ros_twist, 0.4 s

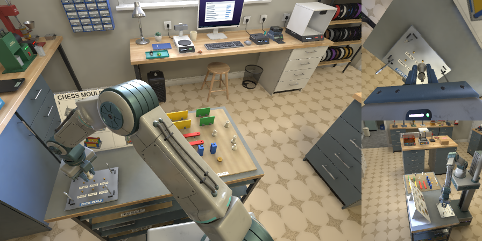R 411 458 72, -1 0 -100, 82 -57 0, 24. Base. Camera 4 139 746, 70 -10 -71, -15 -99 0

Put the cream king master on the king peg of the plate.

twist: {linear: {x: -0.001, y: 0.001, z: -0.043}, angular: {x: 0.01, y: 0.00, z: 0.02}}
gripper: {position: 0.000}
cmd_vel: {linear: {x: 0.000, y: 0.000}, angular: {z: 0.000}}
